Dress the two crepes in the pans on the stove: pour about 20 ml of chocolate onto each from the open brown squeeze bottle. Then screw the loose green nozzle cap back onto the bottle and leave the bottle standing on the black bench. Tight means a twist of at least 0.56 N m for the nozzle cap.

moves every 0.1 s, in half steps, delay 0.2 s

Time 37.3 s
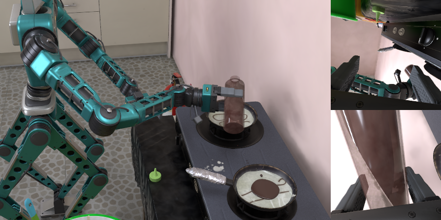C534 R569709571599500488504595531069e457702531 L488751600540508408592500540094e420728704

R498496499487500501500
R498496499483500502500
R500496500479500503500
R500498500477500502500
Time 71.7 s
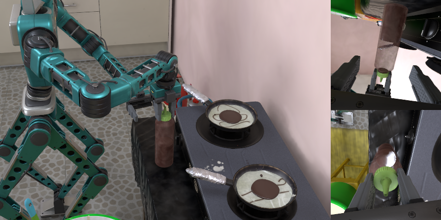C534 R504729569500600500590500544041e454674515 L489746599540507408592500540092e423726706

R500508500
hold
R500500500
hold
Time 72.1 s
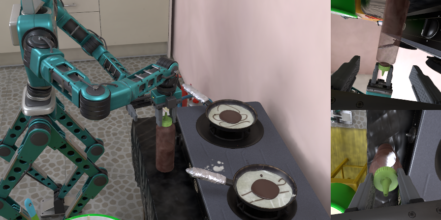C534 R505732569500600500590500544041e454675515 L489746599540507408592500540092e423726706

hold
R500500500500500500524
hold
hold
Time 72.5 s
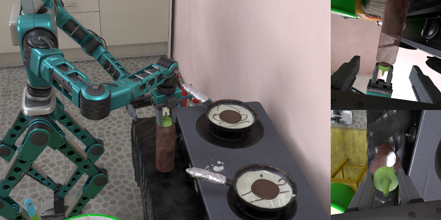C534 R505732569500600500590500544041e454675515 L489746599540507408592500540092e423726706

hold
hold
hold
R500496500
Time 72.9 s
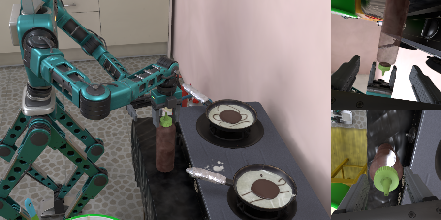C534 R505732569500600500590500544065e454675515 L489746599540507408592500540092e423726706

R500488500
R500476500
R500462500
R500448500e504478501
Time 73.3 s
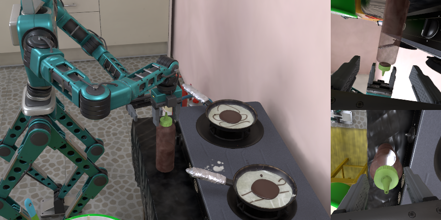C534 R505729569500600500590500544065e454675515 L489746599540507408592500540092e423726706

R500436500e504474501
R498436499
R498444499
R500456500
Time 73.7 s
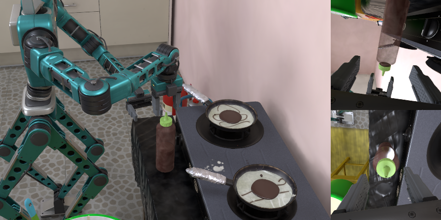C534 R505716569500600500590500544065e454670515 L489746599540507408592500540092e423726706

R502472501
R501484502
R500494500
hold
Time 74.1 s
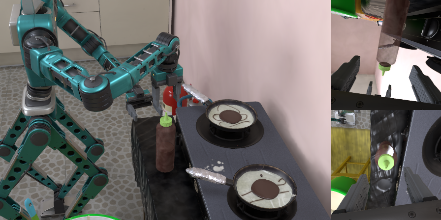C534 R505709569500600500590500544065e455668516 L489746599540507408592500540092e423726706

hold
hold
hold
hold
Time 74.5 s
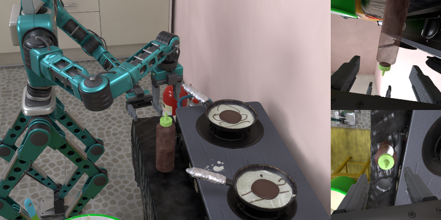C534 R505709569500600500590500544065e455668516 L489746599540507408592500540092e423726706

hold
hold
hold
hold
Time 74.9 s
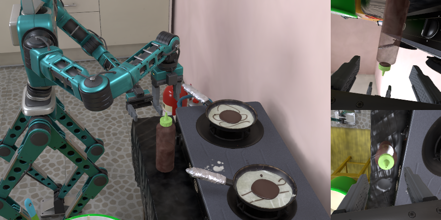C534 R505709569500600500590500544065e455668516 L489746599540507408592500540092e423726706

hold
hold
hold
hold
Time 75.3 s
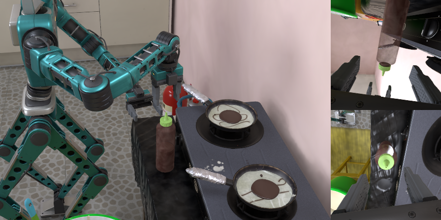C534 R505709569500600500590500544065e455668516 L489746599540507408592500540092e423726706

hold
hold
hold
hold
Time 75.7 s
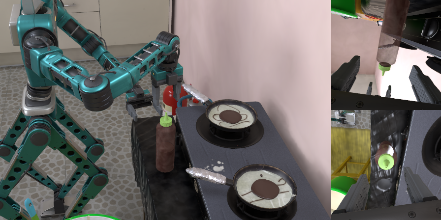C534 R505709569500600500590500544065e455668516 L489746599540507408592500540092e423726706

done
